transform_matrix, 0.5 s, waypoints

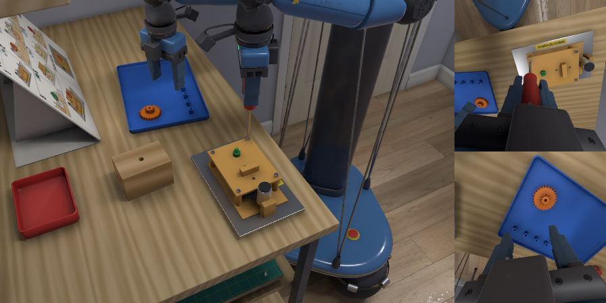R 300 -399 109, 0 0 -100, -24 -97 0, 60. L 385 -171 186, 0 0 -100, 92 39 0, 27. Base. Camera 1045 14 723, -66 -23 -72, -34 94 0
right matrix: 0.972 -0.237 -0.001 0.300 -0.237 -0.972 0.002 -0.399 -0.001 -0.001 -1.000 0.109; gripper: 0.060
left matrix: -0.387 0.922 0.000 0.385 0.922 0.387 0.001 -0.171 0.001 0.000 -1.000 0.186; gripper: 0.027
base: 0.000 0.000 0.000

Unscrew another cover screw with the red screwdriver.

right matrix: 0.971 -0.237 0.000 0.300 -0.237 -0.971 0.002 -0.399 -0.001 -0.002 -1.000 0.109
left matrix: 0.622 0.783 0.001 0.384 0.783 -0.622 0.001 -0.172 0.002 0.001 -1.000 0.188; gripper: 0.000
